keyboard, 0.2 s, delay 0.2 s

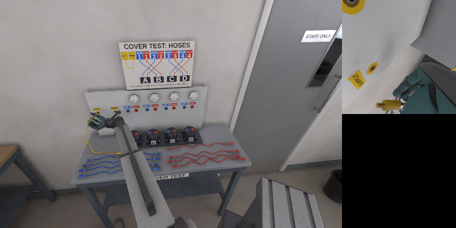R -535 612 825, -89 -40 22, -36 91 23, 39, tips 22 17 122, 21 68 123, 4 74 123, -13 75 119, -28 76 107. Base. Head -64 35. Camera 1696, 0 58 82, 100 0 0

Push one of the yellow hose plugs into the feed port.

> d1 e1 j1 index 0 -1 0
